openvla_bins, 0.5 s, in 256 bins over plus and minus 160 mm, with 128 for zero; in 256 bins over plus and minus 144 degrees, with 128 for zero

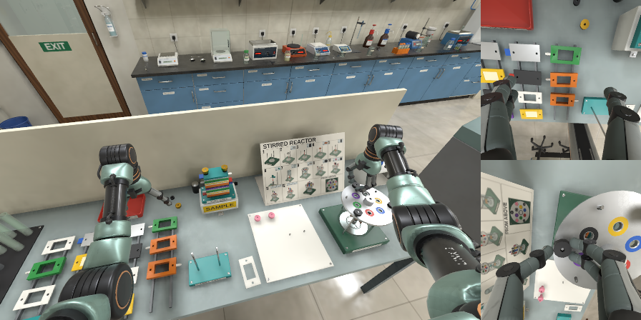R 461 95 788, 0 74 67, 43 61 -67, 23, tips 0 -20 145, 12 21 146, -12 19 146. L -332 164 698, 0 74 68, 98 -15 16, 126, tips 0 75 145, 12 -74 147, -12 -74 147. Base. Head -12 42. Camera 795, 0 -74 -67

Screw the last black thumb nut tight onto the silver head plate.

127 130 126 128 88 92 63 128 126 128 128 129 128 128 131 128 128 128 128 128 128 128 255 128 128 128 128 128 128 128 128 128 128 128 128 128 128
